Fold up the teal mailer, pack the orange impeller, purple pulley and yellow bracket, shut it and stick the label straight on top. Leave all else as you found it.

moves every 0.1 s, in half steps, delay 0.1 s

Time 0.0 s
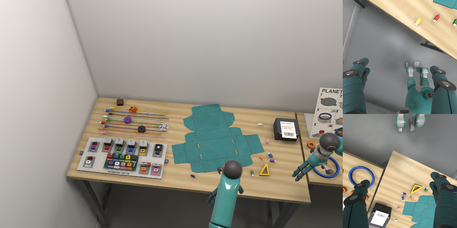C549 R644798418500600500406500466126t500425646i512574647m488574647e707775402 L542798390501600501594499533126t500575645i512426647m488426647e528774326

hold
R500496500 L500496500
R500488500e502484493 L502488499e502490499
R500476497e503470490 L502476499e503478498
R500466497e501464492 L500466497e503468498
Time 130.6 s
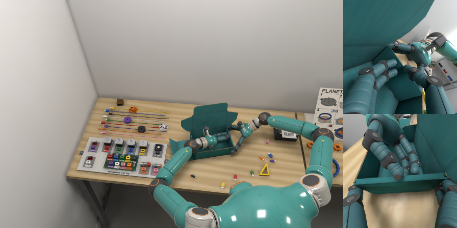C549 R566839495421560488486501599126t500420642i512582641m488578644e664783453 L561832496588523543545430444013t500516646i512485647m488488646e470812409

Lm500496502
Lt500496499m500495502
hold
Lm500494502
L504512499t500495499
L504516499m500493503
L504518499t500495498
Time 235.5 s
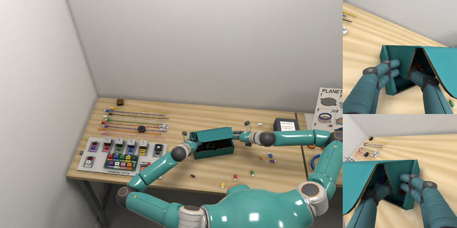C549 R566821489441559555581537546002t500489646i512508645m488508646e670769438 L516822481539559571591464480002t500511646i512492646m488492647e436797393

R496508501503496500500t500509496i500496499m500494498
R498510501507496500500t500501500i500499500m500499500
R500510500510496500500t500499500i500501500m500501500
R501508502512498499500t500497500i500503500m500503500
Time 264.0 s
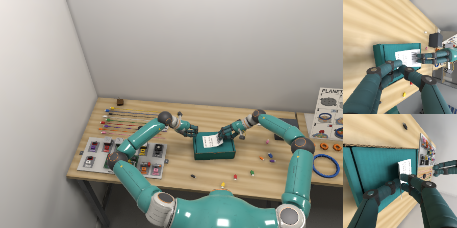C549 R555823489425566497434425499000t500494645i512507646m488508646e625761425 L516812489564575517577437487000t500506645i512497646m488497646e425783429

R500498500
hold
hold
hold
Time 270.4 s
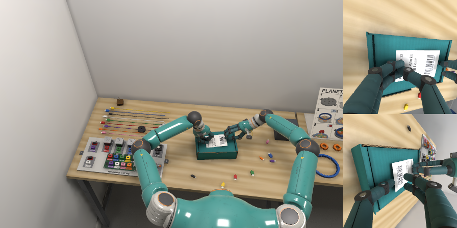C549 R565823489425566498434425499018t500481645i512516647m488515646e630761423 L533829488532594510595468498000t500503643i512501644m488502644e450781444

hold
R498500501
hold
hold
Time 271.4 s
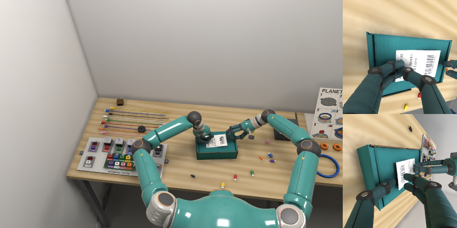C549 R568822489426568498432426499018t500482645i512517647m488517646e631760422 L532828488531595510595469498000t500503643i512501644m488502644e451781444

R549460498501504474500t500488500i500512500m500512501 L543474500500504500500
R548458497500502470500t500483500i500518500m500517501 L576484498
R547456499500500470500t500479500i500522500m500522500e487436490 L562506499
R544456499500500470500 L527518499
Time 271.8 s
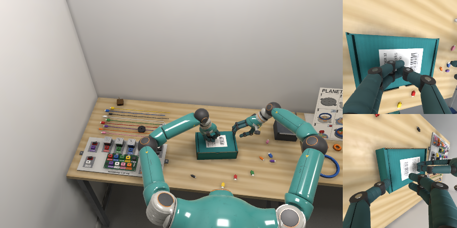C549 R579813489441581500419441500052t500465646i512534647m488533647e631746419 L544825488531595509595470496000t500502642i512501644m488502644e461780447

R537458499498500471500 L506526501
R530460500499500476500m500504500 L500524500
R517480500499500486500i500501500 L500518500t500481489i500514492m500513493
L500514500t500488493i500508496m500508496
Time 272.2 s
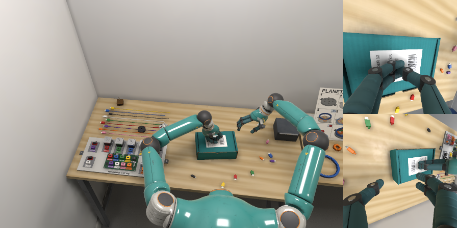C549 R585805488456590500410456500070t500456645i512543647m488543647e629738418 L545829488531594510595469496000t500501642i512501644m488502644e461782447

R501504502 Lt500487492i500509495m500509495
Lt500478485i500517489m500517490
Lt500477485i500519489
Li500518489
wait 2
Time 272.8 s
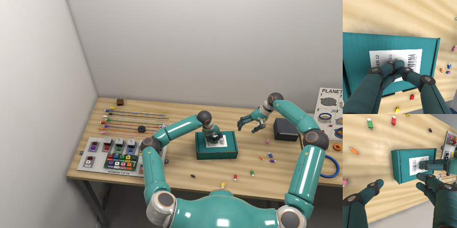C549 R586805488456590500410456500070t500456645i512543647m488543647e629738418 L545829488532594510595469496000t500501642i512502644m488502644e461782447

L500496500
L506480501
L533474500t500478485
L553484497
L543504497
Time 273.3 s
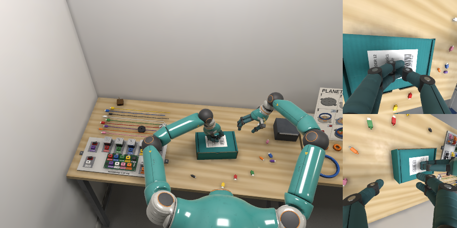C549 R585805488456590500410456500070t500456645i512543647m488543647e629738418 L549825488531595509595469496000t500501642i512502644m488502644e467779448

L523518500
L507528502t500480487i500516491m500515491
L501528502t500486491i500511494m500510494
L500518500t500492495i500506497m500505497
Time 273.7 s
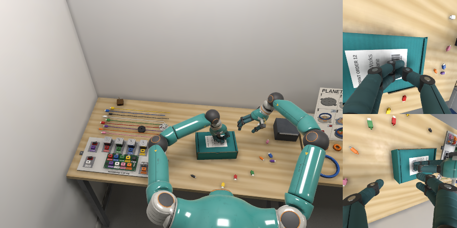C549 R586805488456590500410456500070t500456645i512543647m488543647e629738418 L554828488531595509595469497000t500501642i512502644m488502644e470781448

Lt500490493i500507496m500507496
Lt500489493i500509495m500508496
Lt500479486i500517490m500516491
Lt500478485i500518489
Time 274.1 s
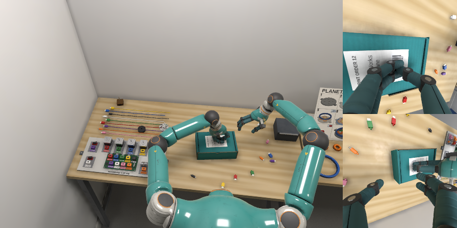C549 R585805488456590500410456500070t500456645i512543647m488543647e628738418 L554829488531594510595469497000t500501642i512500644m488501643e470781448

Lm500517491
R504498499t500496500i500504500m500504500 L500510500t500479486i500516490m500516491
R519488486t500495500i500505500m500505500 L499494498t500488493i500509495m500508495
R537476472 L496476498t500499500i500498500m500498500
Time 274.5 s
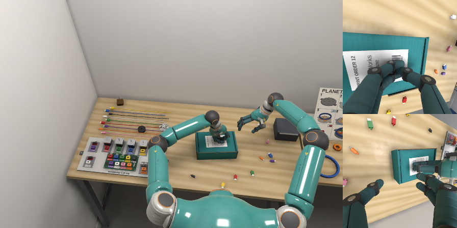C549 R586805488456590499410456500073t500455645i512544647m488545647e630737416 L554829488531595509595469497000t500501641i512502643m488502643e470781448

R545468466 L485456496502500499500t500517504i500481503m500481503
R540472467 L470450493505500496500t500527504i500476503m500479503
R523484480 L453458491505500496500t500532504i500471503m500466503
L444468489505502494500t500533501i500468501m500471502
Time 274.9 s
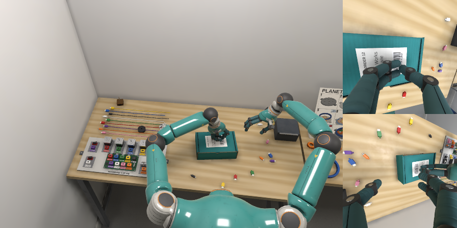C549 R595799481456590500410456500079t500451645i512547647m488548647e637733409 L550820487533594512595468496016t500518645i512484646m488486646e463777448

L440474490505502494500t500526500i500472500m500471500
L440474487505502494500t500517499
L441472485505502494500
L442474486505500494500
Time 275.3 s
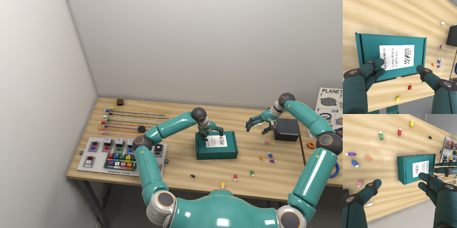C549 R595799481456590500410456500079t500451645i512547647m488548647e637733410 L537813484537592515593463493076t500548646i512455647m488455647e447775444

L440474487504500495500m500498500
L440474487504502495500
L442474489505502494500
L442474489505502494500
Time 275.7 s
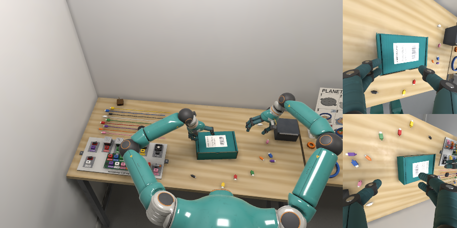C549 R595799481456590500410456500079t500451645i512547647m488548647e637733410 L524807481542589518591459491079t500549645i512453647m488452647e433773437

L443474488505502494500
L445476487506500495500
L452480489505500496500
L460482493502502496500
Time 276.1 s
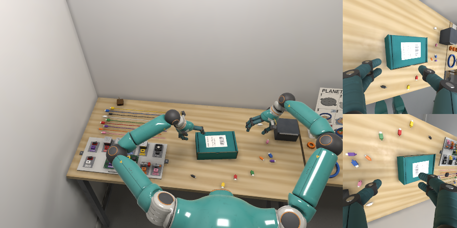C549 R595799481456590500410456500079t500451645i512547647m488548647e637733410 L511801478545586523589456488079t500549645i512453647m488452647e422770428

L476490495
L493498498500500500500
hold
hold
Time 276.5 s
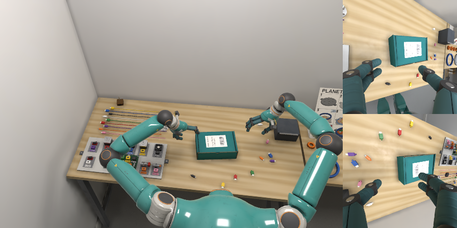C549 R595799481456590500410456500079t500451645i512547647m488548647e637733410 L507799477547585523588455488079t500549645i512453647m488452647e419770426

hold
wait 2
R502500499
hold
hold
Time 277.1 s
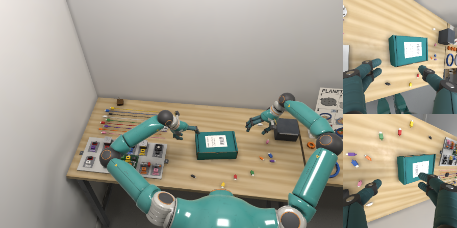C549 R595799481456590500410456500079t500451645i512547647m488548647e637733409 L507799478547585523588455488079t500549645i512453647m488452647e419770426

hold
hold
hold
hold
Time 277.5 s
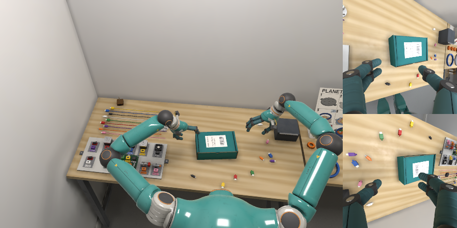C549 R595799481456590500410456500079t500451645i512547647m488548647e637733409 L507799478547585523588455488079t500549645i512453647m488452647e419770426

hold
hold
hold
hold
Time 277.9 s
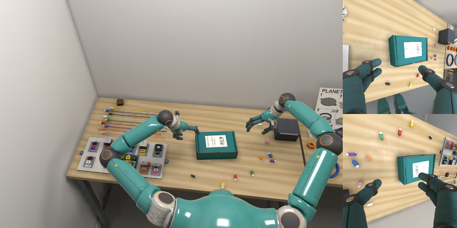C549 R595799481456590500410456500079t500451645i512547647m488548647e637733409 L508799477547585523588455488079t500549645i512453647m488452647e419770426

done
